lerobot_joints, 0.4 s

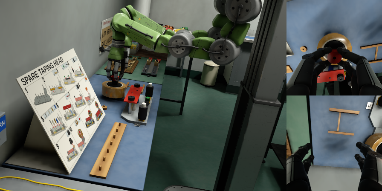R joints 0 3 62 48 119 149 22, 555 -197 130, 0 0 -100, -13 99 0, 116, tips 19 -67 147, 18 66 147, -18 66 147, -18 -66 147. L joints -21 10 63 29 133 130 -128, 554 13 105, 0 0 -100, -22 -98 0, 12, tips 19 14 146, 18 -14 146, -18 -13 146, -18 15 146. Torso joints 776. Base. Camera 321 1301 525, 6 -93 -35, -99 -12 13
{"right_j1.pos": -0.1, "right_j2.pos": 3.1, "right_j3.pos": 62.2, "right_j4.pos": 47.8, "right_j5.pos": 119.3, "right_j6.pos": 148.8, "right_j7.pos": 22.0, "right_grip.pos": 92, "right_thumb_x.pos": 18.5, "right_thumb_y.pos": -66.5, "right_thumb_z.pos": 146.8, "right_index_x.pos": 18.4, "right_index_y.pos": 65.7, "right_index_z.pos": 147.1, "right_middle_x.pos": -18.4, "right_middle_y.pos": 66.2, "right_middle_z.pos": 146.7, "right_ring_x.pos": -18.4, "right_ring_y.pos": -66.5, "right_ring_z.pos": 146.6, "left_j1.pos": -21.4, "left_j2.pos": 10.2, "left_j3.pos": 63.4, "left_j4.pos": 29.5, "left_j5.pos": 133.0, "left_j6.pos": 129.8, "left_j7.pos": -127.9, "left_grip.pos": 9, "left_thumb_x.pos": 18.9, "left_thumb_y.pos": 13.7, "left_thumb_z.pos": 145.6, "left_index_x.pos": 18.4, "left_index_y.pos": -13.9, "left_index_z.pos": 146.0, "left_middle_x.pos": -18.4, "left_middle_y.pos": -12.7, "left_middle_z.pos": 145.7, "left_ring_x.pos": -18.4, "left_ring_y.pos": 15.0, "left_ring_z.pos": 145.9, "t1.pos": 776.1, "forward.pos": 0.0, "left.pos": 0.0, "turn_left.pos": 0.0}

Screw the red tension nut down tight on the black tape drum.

{"right_j1.pos": 0.0, "right_j2.pos": 3.0, "right_j3.pos": 62.2, "right_j4.pos": 47.9, "right_j5.pos": 119.3, "right_j6.pos": 148.8, "right_j7.pos": 22.0, "right_grip.pos": 92, "right_thumb_x.pos": 18.4, "right_thumb_y.pos": -66.4, "right_thumb_z.pos": 146.8, "right_index_x.pos": 18.4, "right_index_y.pos": 65.8, "right_index_z.pos": 147.2, "right_middle_x.pos": -18.4, "right_middle_y.pos": 66.3, "right_middle_z.pos": 146.8, "right_ring_x.pos": -18.4, "right_ring_y.pos": -66.2, "right_ring_z.pos": 147.1, "left_j1.pos": -21.4, "left_j2.pos": 9.3, "left_j3.pos": 68.6, "left_j4.pos": 23.0, "left_j5.pos": 135.5, "left_j6.pos": 126.1, "left_j7.pos": -165.4, "left_grip.pos": 0, "left_thumb_x.pos": 18.0, "left_thumb_y.pos": 3.0, "left_thumb_z.pos": 141.0, "left_index_x.pos": 18.4, "left_index_y.pos": 4.1, "left_index_z.pos": 137.8, "left_middle_x.pos": -18.4, "left_middle_y.pos": 4.6, "left_middle_z.pos": 137.3, "left_ring_x.pos": -18.4, "left_ring_y.pos": -3.2, "left_ring_z.pos": 137.3, "t1.pos": 776.2, "forward.pos": 0.2, "left.pos": -0.2, "turn_left.pos": 0.0}
